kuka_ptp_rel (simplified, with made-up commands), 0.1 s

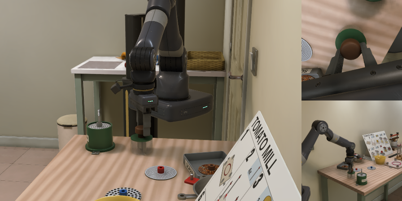R joints 53 48 71 0 61 -126, 377 -426 70, 1 0 -100, -96 29 -1, 39. Torso joints 539. Camera 1267 -1150 477, -74 62 -26, 65 76 0

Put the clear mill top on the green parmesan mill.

PTP_REL {A1 0.00, A2 -0.92, A3 -0.49, A4 0.00, A5 1.41, A6 0.00}
GRIP(0.2)
